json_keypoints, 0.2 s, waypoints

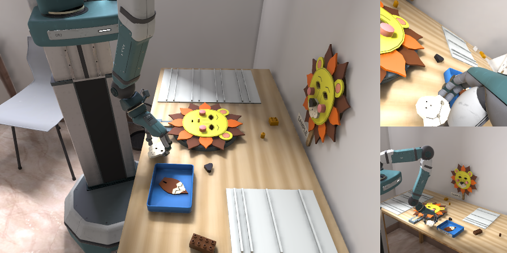R 337 205 43, 1 2 -100, 84 55 2, 58, tips 15 9 124, 24 80 125, 6 82 125. Base. Camera 1037 86 695, -74 25 -62, 32 95 0
{"arm": {"points": [335.6, 202.1, 162.6, 304.9, 183.4, 41.8, 369.8, 225.7, 43.6], "thumb": [15.4, 8.5, 124.5], "index": [23.9, 80.0, 125.1], "middle": [6.3, 82.1, 125.0]}, "base": [0.0, 0.0, 0.000]}

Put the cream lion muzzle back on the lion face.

{"arm": {"points": [334.9, 206.2, 186.5, 310.5, 191.3, 65.8, 362.7, 225.9, 67.3], "thumb": [15.9, 18.9, 124.2], "index": [23.3, 75.5, 125.2], "middle": [6.2, 77.6, 124.2]}}
